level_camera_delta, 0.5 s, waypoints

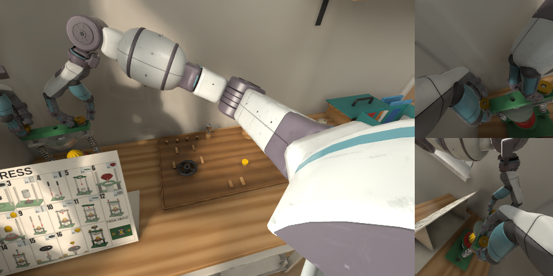R -403 340 483, 0 100 1, -93 1 -37, 34, tips 21 31 153, 34 85 155, 9 86 155. L -552 339 438, 1 100 0, 52 0 -85, 34, tips 21 -31 153, 34 -86 155, 9 -85 154. Base. Head -52 42. Camera 638, 0 66 75, 100 0 0

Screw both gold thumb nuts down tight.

R499499502499446501489t500506500i500495500m500497500 L500499502500446501489t500498500i500509500m500510500 B500500500
